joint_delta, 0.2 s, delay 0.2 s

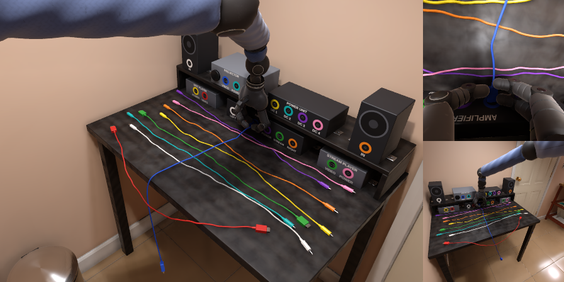R joints 74 72 -106 58 -54 12 44, 652 -930 33, 11 -1 -99, 80 59 8, 9, tips 0 -19 159, 15 8 161, -15 16 160. Torso joints 831. Base. Camera -411 -650 775, 80 -10 -60, -12 -99 1

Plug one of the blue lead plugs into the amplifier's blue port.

R500497501492495505502491t500525483i500479486m500480489 B500500500
